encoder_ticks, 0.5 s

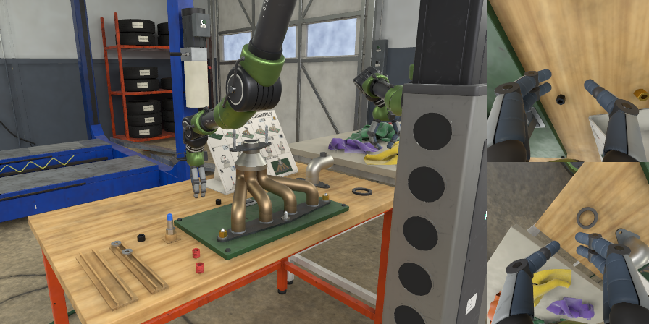R joints 31 -13 115 -41 -105 -91, 289 -431 182, 0 -1 -100, 64 77 0, 23, tips 0 -21 145, 12 19 146, -12 20 147. L joints -7 22 53 10 -41 162, 618 147 52, -9 3 -100, 94 -32 -10, 50, tips 0 34 146, 12 -33 147, -12 -33 147. Torso joints 740. Base. Camera -392 737 453, 76 -60 -25, -62 -79 -1
2405,1901,3361,1578,856,1009,23,0,-21,145,12,19,146,-12,20,147,1971,2294,2655,2165,1576,3893,50,0,34,146,12,-33,147,-12,-33,147,740,0,0,2048

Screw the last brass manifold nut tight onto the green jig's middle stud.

2408,1897,3367,1579,857,1006,23,0,-21,144,12,19,146,-12,21,146,1971,2287,2669,2163,1571,3895,50,0,34,146,12,-34,147,-12,-33,147,740,107,-60,2047
